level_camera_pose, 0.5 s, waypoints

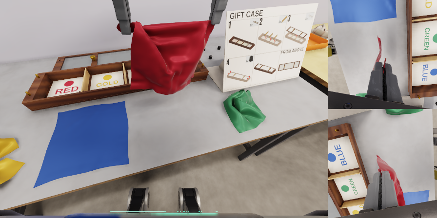R 125 111 370, 0 100 0, 26 0 -97, 2. L -82 112 316, 0 100 0, 9 0 100, 3. Base. Head 0 52. Camera 413, 0 79 61, 100 0 0
R531528343500600500526500403002 L479528329500600500509500600003 B500500500 E500500

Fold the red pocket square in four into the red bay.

R532528343500600500526500403001 L479528329500600500509500600001 E501500
